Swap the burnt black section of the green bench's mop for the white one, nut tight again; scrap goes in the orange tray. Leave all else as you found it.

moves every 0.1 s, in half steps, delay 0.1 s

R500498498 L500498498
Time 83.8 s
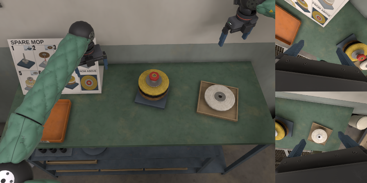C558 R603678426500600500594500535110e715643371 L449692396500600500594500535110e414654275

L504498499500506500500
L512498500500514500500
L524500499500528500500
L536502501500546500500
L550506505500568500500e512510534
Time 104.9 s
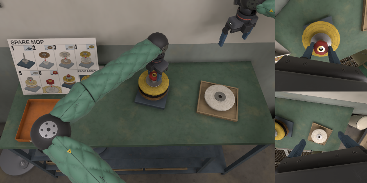C558 R603678427500600500594500535110e715643371 L518713404500600500577500436046e433658309

L497490494500384500500e516472502
L497490494500382500500e518470502
L499490494500384500500e518470502
L499490494500384500500e518470502
L499490494498386500500e520470503
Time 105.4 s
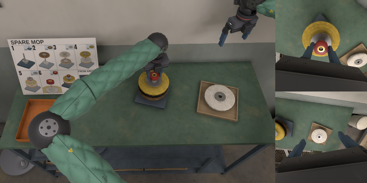C558 R603678427500600500594500535110e715643371 L517713405500600500594500535046e436649307

L499490494498386500500e522470503
L499490494500386500500e524468503
L501490494500386500500e524468503
L501490494500398500500e524470503
L501490494500416500500e522476505
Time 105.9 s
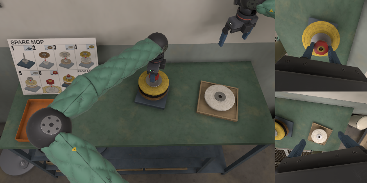C558 R603678426500600500594500535110e715643371 L517713404500600500517500598046e440639305

L501490494500450500500e515488508
L501490494500480500500e511498512
hold
hold
L501490496500500500511
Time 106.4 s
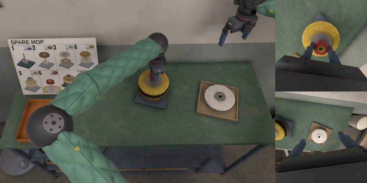C558 R603678427500600500594500535110e715643371 L517713404500600500477500597045e442635304

hold
hold
hold
L498500498498506500500
L498500498500534500500
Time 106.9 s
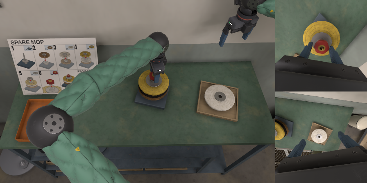C558 R603678426500600500594500535110e715643371 L518712404500600500477500597056e442635304

L498500498500566500500e492534517
L498500498500594500500
L501500496500606500500e487546520
L499502496500612500500
L498500498500614500500e489546521
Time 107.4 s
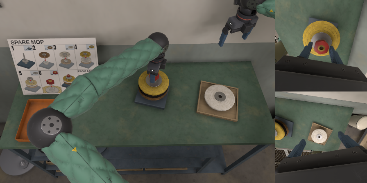C558 R603678427500600500594500535110e715643371 L518713404500600500539500592056e439642306

L498500498500614500500
L500498498500614500500e493542519
L498496498500614500500
L498496498500614500500e496538518
L499498496500614500500
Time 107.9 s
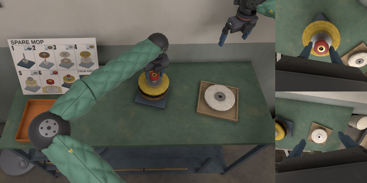C558 R603678427500600500594500535110e715643371 L518713404500600500599500513056e435652308

L499498496500614500500e498536518
L498498498500616500500
L500496498500616500500e500534518
L501498496500614500500
L500496498500616500500e502530516
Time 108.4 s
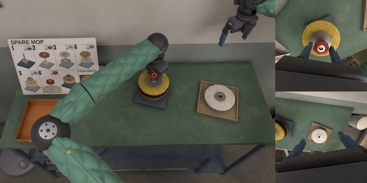C558 R603678427500600500594500535110e715643371 L517713404500600500561500421056e433660310

L498498498500616500500
L498496498500614500500e502532516
L498498498500616500500
L498498498500614500500e502530514
L500498498500614500500
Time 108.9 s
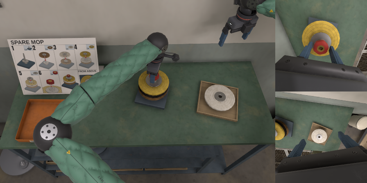C558 R603678427500600500594500535110e715643371 L517713404500600500462500408056e431667312

L501498496500612500500e502526512
L501498496500614500500
L498496498502612500500e502526512
L498498498500600500500
L498496498500584500500
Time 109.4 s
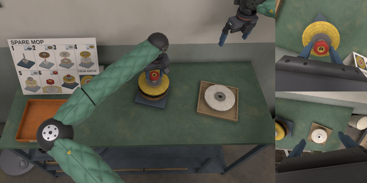C558 R603678426500600500594500535110e715643371 L518713404500600500401500486056e431673313

L500498498500550498500e505512509
hold
L499496496
L499498496500500500460
L498498498500500500460
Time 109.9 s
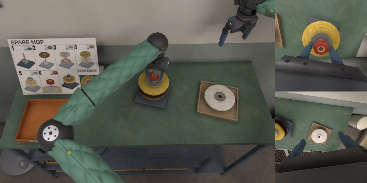C558 R603678427500600500594500535110e715643371 L518713404500600500403500526056e431674314

L498498498500500500460
L500498498500498500490
L500498498500494500490
L500496498500466500490
L498494498500434500500
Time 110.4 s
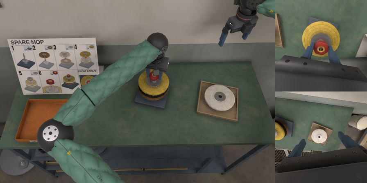C558 R603678426500600500594500535110e715643371 L517713404500600500403500524045e431674314

L498494498500408500500e506488503
L498492498500394500500
L498492498500386500500e508478501
L498490498500386500500
L498490498500384502500
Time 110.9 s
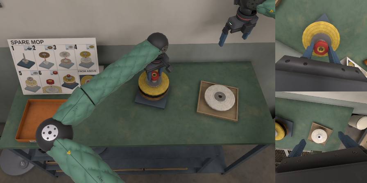C558 R603678427500600500594500535110e715643371 L518713404500600500416500446045e431670312

L496490497500384502500e510480503
L496490497500386500500e510474501
L497490495500384502500e510474501
L497490495500384502500e510476501
L497490495500386500500e512476502
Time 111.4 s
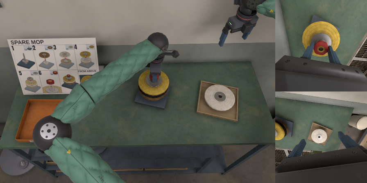C558 R603678427500600500594500535110e715643371 L518713404500600500505500400045e432664311

L497490495500384502500e512474502
L497490494500386502500e512476502
L497490494500386500500e514474502
L497490494500386500500e514474502
L497490492500386500500e516472502
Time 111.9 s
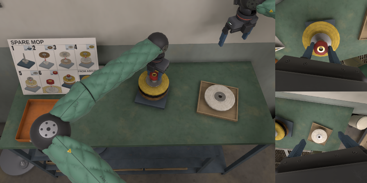C558 R603678427500600500594500535110e715643371 L518713405500600500589500454045e434656309

L497490492498386500500e516472502
L499490492498384500500e518472502
L499490492500386500500e518472502
L499490492498386500500e520470503
L499490492498386500500e520468503
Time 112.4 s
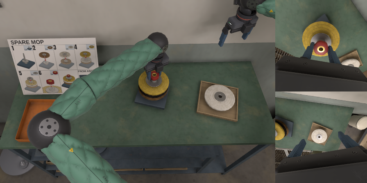C558 R603678427500600500594500535110e715643371 L517713405500600501584500553045e436647307

L501490492500384500500e522468503
L501490494500388500500e524468503
L501490494500398500500e524472503
L501490494500414500500e522476503
L501490494500450500500e515488506
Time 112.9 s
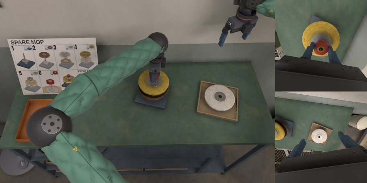C558 R603678426500600500594500535110e715643371 L517713404500600500499500600045e441637305

Le509498509
hold
L501490496500500500500
hold
L501490496500500500512
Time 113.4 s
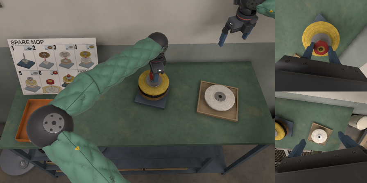C558 R603678427500600500594500535110e715643371 L517713404499600500477500597045e442635304

hold
hold
hold
L498500498500506500500
L498500498500524498500
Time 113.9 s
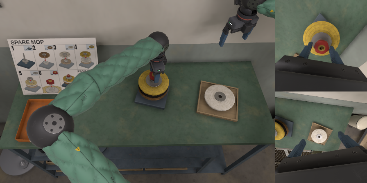C558 R603678426500600500594500535110e715643371 L518712404499600500477500597057e442634304

L498500498500548498500
L498502498500576500500e491536519
L500500498500600500500
L501500496500614500500e487546520
L498500498500614500500
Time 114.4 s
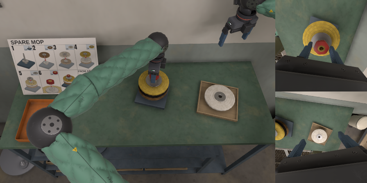C558 R603678426500600500594500535110e715643371 L518712404500600500529500596057e439641305

L498498498500612500500e491544521
L498498498500616500500
L499498496500614500500e493542519
L499498496500614500500
L500496498500612500500e496536518
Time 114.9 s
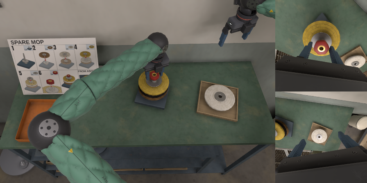C558 R603678427500600500594500535110e715643371 L517713404500600500597500523057e435651308

L500498498500612500500
L498498498500614500500e498534516
L498500498500616500500
L498496498500614500500e500534516
L499498496500614500500
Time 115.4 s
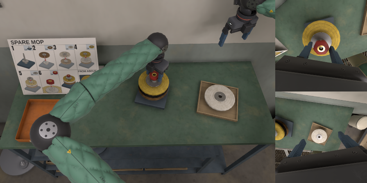C558 R603678427500600500594500535110e715643371 L517713404500600500570500429057e433659310

L499496496500614500500e500534516
L500498498500614500500
L500498498500612500500e502532516
L500498498500612500500e502528514
L498496498500614500500
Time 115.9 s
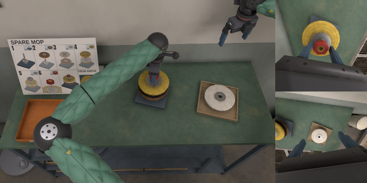C558 R603678427500600500594500535110e715643371 L518713404500600500475500403057e432666312

L499496496500614500500e502528512
L499498496500612500500
L500496498500608500500e502526512
L500498498500592500500
L498498498500566500500
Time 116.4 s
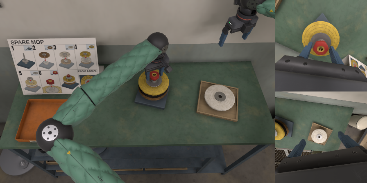C558 R603678427500600500594500535110e715643371 L518713404500600500404499472057e431672313

L498498498500536498500
hold
hold
L501498496500500500460
L501498496500500500460
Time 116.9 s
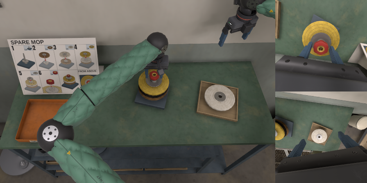C558 R603678427500600500594500535110e715643371 L517713404500600500400500503057e431674314

L498498498500500500460
L498498498500498500490
L498498498500494500490e505498505
L498496498500474500490
L498496498500446500500
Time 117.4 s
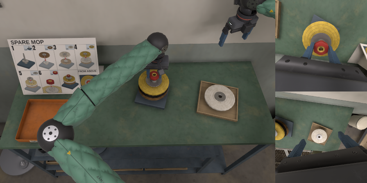C558 R603678426500600500594500535110e715643371 L518713404500600500400500502045e431674313

L498494498500418500500e507488505
L498492498500398500500
L498492498500392500500e508482503
L498490498500390502500e508480501
L496490497500388502500e508480501
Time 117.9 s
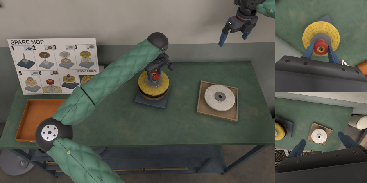C558 R603678427500600500594500535110e715643371 L518713404500600500425500434045e431670312

L496490497500386502500e508480501
L497490495500388502500e510476501
L497490495500388502500e510476501
L497490495500390502500e512478504
L497490495500390502500e512478504
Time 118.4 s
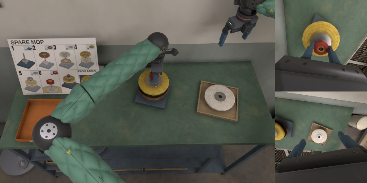C558 R603678427500600500594500535110e715643371 L518713404500600500516500401045e432663311

L497490494500388500500e512476502
L497490494500390500500e514474502
L497490494498390500500e514474502
L497490494498386500500e516474504
L497490494498390500500e516474504
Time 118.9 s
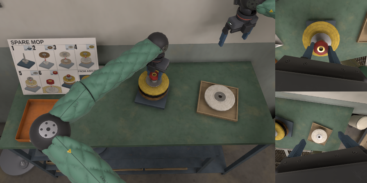C558 R603678427500600500594500535110e715643371 L518713405500600501592500461045e434655309

L499490492498390500500e516476504
L499490492498388500500e516474502
L499490492498390500500e518472502
L499490492498390500500e520470503
L499490492500392500500e520472503
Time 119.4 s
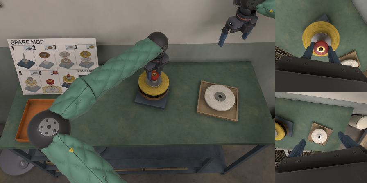C558 R603678427500600500594500535110e715643371 L517713405500600500583500556045e436647307

L501490494500414500500e518478504
L501490494500438500500e515486508
L501490494500450500500e513490508
L501496494498452500500e513492508
L501498496498452498500
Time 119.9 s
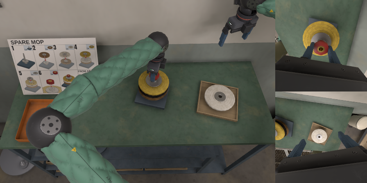C558 R603678426500600500594500535110e715643371 L517712404499600501525500597045e439640305

L501496496500452500500
L499496496500452500500
L501496496500456500500e515490508
L501496496500472500500
hold
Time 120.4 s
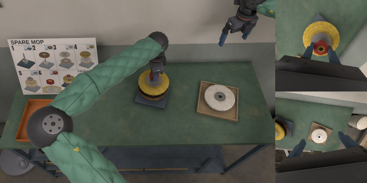C558 R603678426500600500594500535110e715643371 L517712404500600500482500598045e442636304

hold
R485500494 L501482496
R469506490500502500500 L497464492
R442516482 L488446470500504498500
R421524475500504500500e437486532 L477442444500508498500e475488460
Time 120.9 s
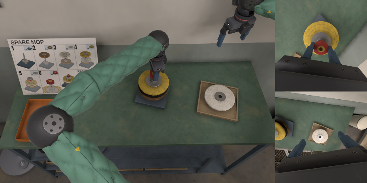C558 R600679426500600500594500534110e713643372 L517709404499600500477500597045e442634303

R405530471500506500500e427482534 L464458420500516500500e461494444
R401530472502506500500e420486536 L456478407500522500500e450508437
R401534474502506500500e418492537 L455492401498528500500e443522432
R401534474500508500500e414494537 L455498399498532500500e441528429
R403532473500508500500e413494535 L457508399498534500500e441534429
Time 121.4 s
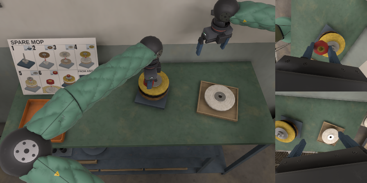C558 R577687420500600500595500530110e696638378 L509701384500600500492500600045e430633285

R405530473500506502500e409496532 L457520403500532500500e443540430
R405530473500506502500e407498530 L460538408500532500500e448548436
R405530473500508500500e405500528 L465554419498532500500e453554447
R403532475500508500500e401502527 L471572431498534500500e459558462
R404534475500506502500e402506523 L477584446498534500500e465558477
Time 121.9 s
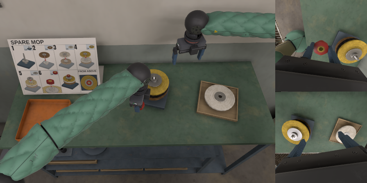C558 R551696413501600500597500523110e674636385 L498709360500600500522500598045e416643264

R404534475502506502500e400508521 L485596460500534502500e471560492
R409532474502506500500e401510517 L492600471500532502500e477556503
R412528476500506502500e403512515 L496596481500528500500e484550514
R422526477500506502500 L500588488500526500500e489544519
R446518485 L501560494500518500500e494532517
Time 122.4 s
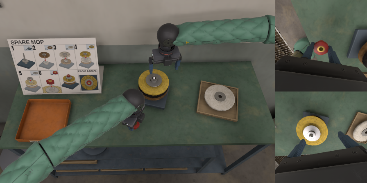C558 R526705406501600500598499518110e651635388 L494734350500600500549500587045e408657260

R471508490 L503532496500510500500e498520514
R491500495 L504510499
L504500499502502500500
hold
hold
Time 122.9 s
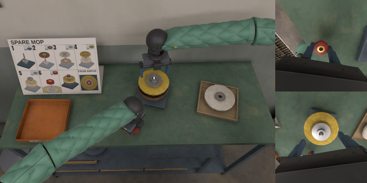C558 R517708404500600500599500516110e643636388 L494743349500600500557500582045e408661262

hold
hold
R504494499 L504496501
L506496503
R504494499
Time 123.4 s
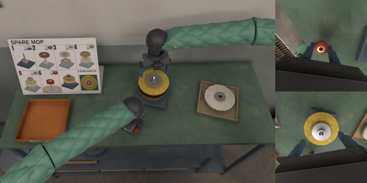C558 R517708404500600500599500516110e643636388 L494743350500600500557500582045e407661262

R504496499500502500500
L502496498
hold
R502502498500500500460 L502500498
R504514503500500500460 L502510498
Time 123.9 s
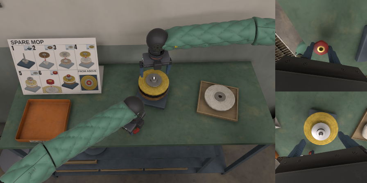C558 R518708404500600500599500515110e643636388 L494743350500600500557500582045e408661262

R504530503500500500460 L502522498
R502542502500500500460 L502534500
R502544500500500500469 L502534498
R502532498 L502524498
R503514496e489512507 L502510498
